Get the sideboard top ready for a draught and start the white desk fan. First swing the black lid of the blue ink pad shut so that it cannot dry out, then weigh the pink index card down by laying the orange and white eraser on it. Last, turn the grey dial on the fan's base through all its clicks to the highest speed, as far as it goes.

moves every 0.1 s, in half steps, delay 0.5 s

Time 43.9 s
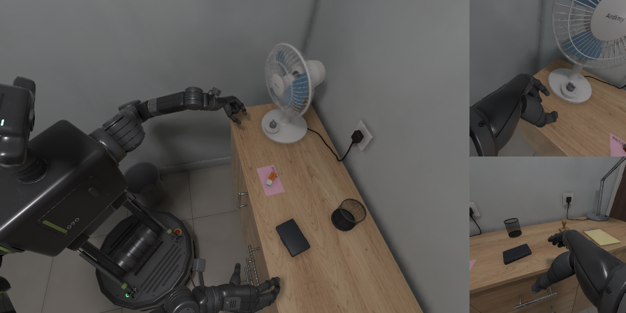C555 R514684280545568557588474461096t515488623i521606624m504606625r487607622l472604602e405656218 L506685432564569468455500411025t515481624i515426626m507456574r490460566l479461560e392683435

hold
hold
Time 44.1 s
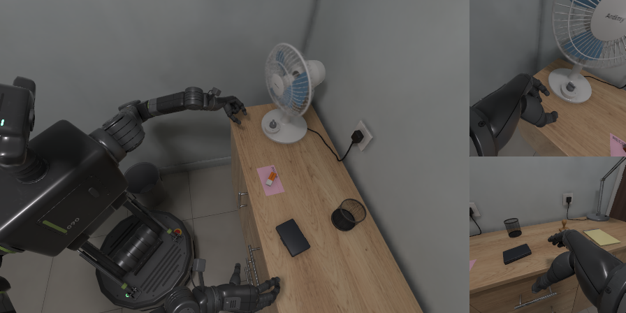C555 R514684280545568557588474461096t515488623i521606624m504606625r487607622l472604602e405656218 L506685432564569468455500411025t515481624i515426626m507456574r490460566l479461560e392683435

hold
hold
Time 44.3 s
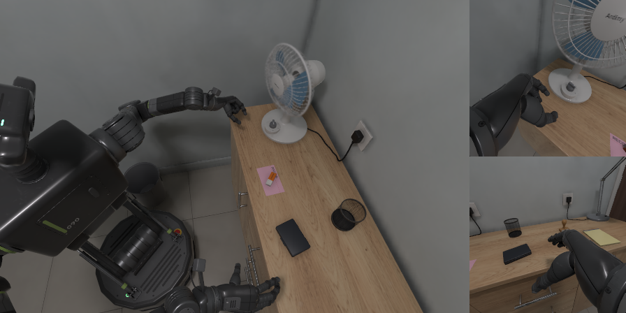C555 R514684280545568557588474461096t515488623i521606624m504606625r487607622l472604602e405656218 L506685432564569468455500411025t515481624i515426626m507456574r490460566l479461560e392683435

hold
hold
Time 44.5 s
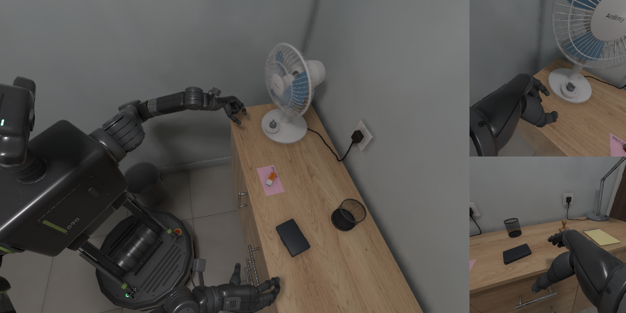C555 R514684280545568557588474461096t515488623i521606624m504606625r487607622l472604602e405656218 L506685432564569468455500411025t515481624i515426626m507456574r490460566l479461560e392683435

hold
hold
